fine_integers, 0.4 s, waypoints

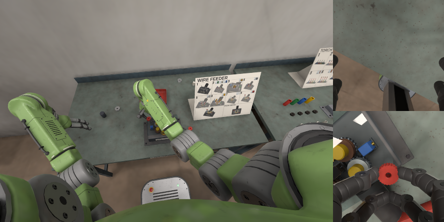R 511 36 126, -1 0 -100, 56 83 -1, 19, tips 19 -17 146, 18 18 145, -18 5 145, -18 -4 145. L 419 424 203, 0 0 -100, 49 -87 0, 126, tips 18 74 147, 18 -74 147, -18 -74 147, -18 74 147. Base. Head -8 58. Camera 101 -8 830, 52 -8 -85, -14 -99 0
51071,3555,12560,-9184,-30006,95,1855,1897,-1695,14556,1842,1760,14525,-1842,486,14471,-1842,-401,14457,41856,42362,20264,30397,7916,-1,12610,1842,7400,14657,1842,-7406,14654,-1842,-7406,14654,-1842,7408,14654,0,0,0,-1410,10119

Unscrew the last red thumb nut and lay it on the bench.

51506,4559,12689,191,-31410,21,413,1827,1731,12512,1842,-2822,11339,-1842,-3800,10880,-1842,3787,10866,41871,42348,20262,30398,7916,-4,12610,1842,7400,14657,1842,-7406,14654,-1842,-7406,14654,-1842,7408,14653,13,-2,0,-1431,10093
